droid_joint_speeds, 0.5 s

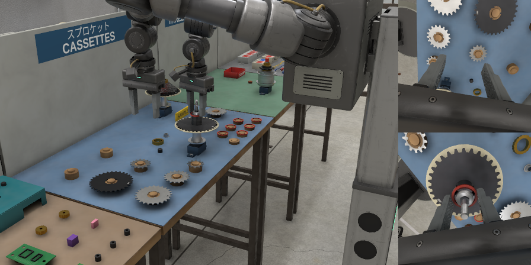R joints 103 -3 -115 97 -63 10 114, 466 6 148, 0 0 -100, 97 -25 0, 40. L joints 112 34 -118 110 -70 12 75, 500 252 218, 0 0 -100, 100 1 0, 60. Torso joints 827. Base. Camera -184 1254 648, 42 -82 -38, -89 -46 0

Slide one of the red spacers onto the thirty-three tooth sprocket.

[-0.11, -0.03, -0.09, -0.06, 0.07, -0.08, -0.03, 1.00, 0.00, 0.00, 0.00, 0.00, 0.00, 0.00, 0.00, 0.46, 0.002, 0.000, 0.000, 0.000]
